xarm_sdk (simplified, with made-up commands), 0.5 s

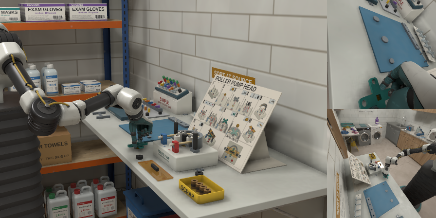R 429 -389 23, 0 0 -100, 82 58 0, 19, tips 15 23 125, 15 70 126, 6 44 74, -10 40 66, -21 39 59. Base. Camera -451 -1739 554, 58 78 -24, 80 -60 0
arm.set_servo_cartesian([428.5, -389.1, 23.3, -179.8, 0.0, 125.3])
arm.set_gripper_position(169)
arm.move_thumb(14.8, 22.9, 124.7)
arm.move_index(14.8, 70.2, 125.9)
arm.move_middle(6.2, 43.7, 74.3)
arm.move_ring(-10.1, 40.3, 65.8)
arm.move_little(-21.4, 39.4, 59.4)
base.move(0.0, 0.0, 0.0)

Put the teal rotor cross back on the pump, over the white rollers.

arm.set_servo_cartesian([428.9, -389.3, 24.6, -179.8, 0.0, 125.3])
arm.set_gripper_position(10)
arm.move_thumb(15.9, 41.5, 119.7)
arm.move_index(17.2, 52.0, 120.9)
arm.move_middle(6.3, 43.8, 69.8)
arm.move_ring(-10.1, 40.3, 61.7)
arm.move_little(-20.4, 39.4, 55.9)
base.move(0.1, 0.1, 0.0)
